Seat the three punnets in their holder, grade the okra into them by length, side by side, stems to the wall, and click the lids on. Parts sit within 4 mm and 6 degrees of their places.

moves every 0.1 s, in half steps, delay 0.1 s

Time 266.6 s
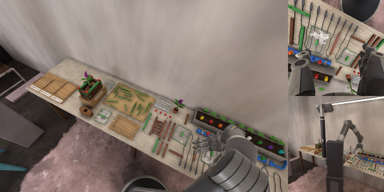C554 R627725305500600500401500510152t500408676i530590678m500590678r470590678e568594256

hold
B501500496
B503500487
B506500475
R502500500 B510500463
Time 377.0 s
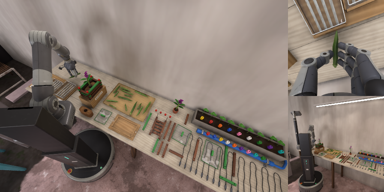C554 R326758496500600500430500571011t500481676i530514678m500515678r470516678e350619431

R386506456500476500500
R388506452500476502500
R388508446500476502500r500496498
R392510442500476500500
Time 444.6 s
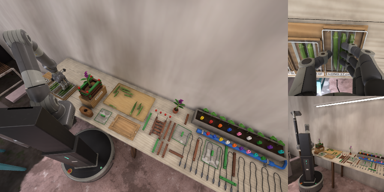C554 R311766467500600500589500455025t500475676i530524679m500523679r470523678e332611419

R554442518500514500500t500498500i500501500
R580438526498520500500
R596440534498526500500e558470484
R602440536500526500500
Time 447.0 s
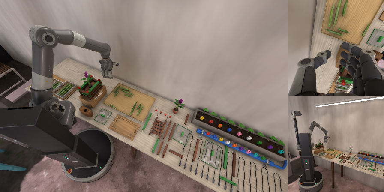C554 R436725466500600500479500402029t500473676i530525678m500525678r470525678e380599408

R524570402500518500500
R516574402500516498500
R510574402498514498500
R504574404498512500500
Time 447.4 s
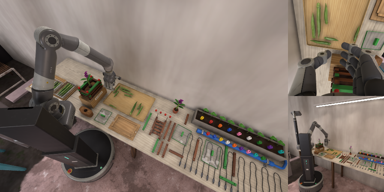C554 R442743442500600500464500407029t500473676i530525678m500525678r470525678e388600406

R502574406500512500500
R500572416500510500500e556518490
R498564434500506500500e556520492
R498552462500504500500e544522500
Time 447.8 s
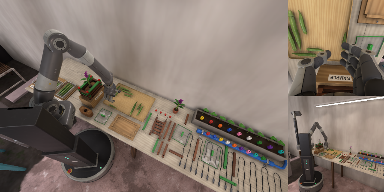C554 R443759422500600500456500410029t500473676i530525678m500525678r470525678e399605405

R500538486e530520506
R500520496e514512506
Re502504502
hold
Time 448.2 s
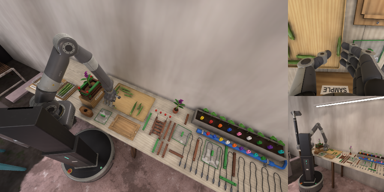C554 R443766419500600500455500411029t500473676i530525678m500525678r470525678e404607406

hold
R500522502
R500540502
R502536502
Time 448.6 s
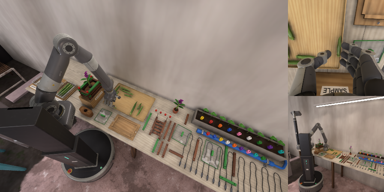C554 R443770419500600500455500411029t500473676i530525678m500525678r470525678e406611408

R502522502
R506510512
R512502524
R514502528
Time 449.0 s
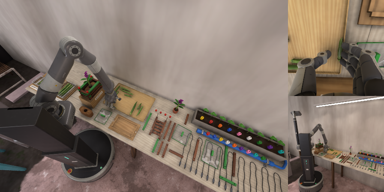C554 R444774420500600500455500411029t500473676i530525678m500525678r470525678e408613409

R514500528
R514500528
R514500528
R514500528
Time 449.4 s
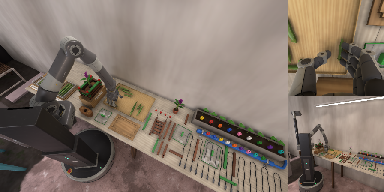C554 R447774426500600500455500411029t500473676i530525678m500525678r470525678e407615413

R512500524
R504496508e500498498
R496492490e502488488
R492498480e504490488
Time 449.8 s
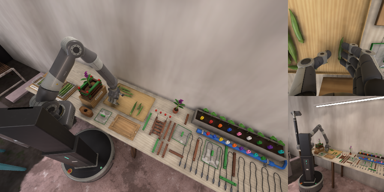C554 R449774431500600500455500410029t500473676i530525678m500525678r470525678e406617415

R490508482e508498492
R492516490e510506498
R498518496e512512502
R500514498e508508502
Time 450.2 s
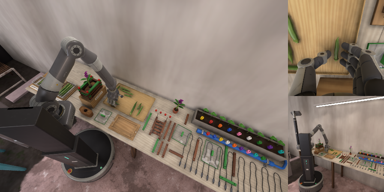C554 R447776427500600500455500411029t500473676i530525678m500525678r470525678e408617413

Re502502500
hold
Rt500504500i500495500m500497500r500496500
Rt500505500m500496500r500495500
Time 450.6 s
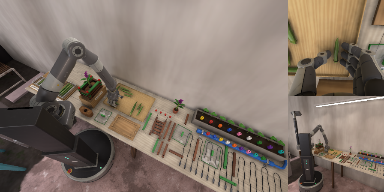C554 R447777427500600500455500411029t500473676i530525678m500525678r470524678e409618413

Ri500495500r500495500
Rt500505500i500495500m500496500r500495500
Rt500505500i500495500m500496500r500495500
Rt500505500i500495500m500496500r500495500
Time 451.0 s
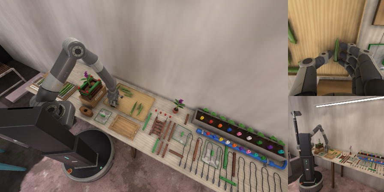C554 R447777427500600500455500411019t500479676i530518678m500520678r470518678e409618413

Rt500505500i500494500m500496500r500495500
Rt500505500i500494500m500496500r500495500
Rt500499500i500499500m500496501r500499500
Ri500500499m500496500
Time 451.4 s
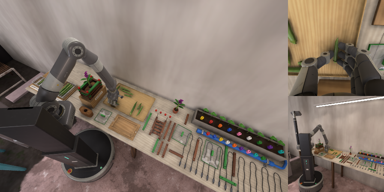C554 R447777427500600500455500411011t500482676i530514679m500516678r470514679e409617413

Rm500495500r500500499
Rt500503499i500497499m500500499r500497499
Rt500507498i500496499m500499499r500496499
Rt500508498i500495499m500498499r500495499
Ri500496499r500496499
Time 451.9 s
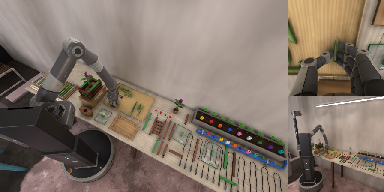C554 R447777427500600500455500411010t500481676i530513678m500514678r470514678e409618413

hold
Rt500505498
Rm500498499
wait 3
R500482500
R500460502500498500500
R500432510500494500500
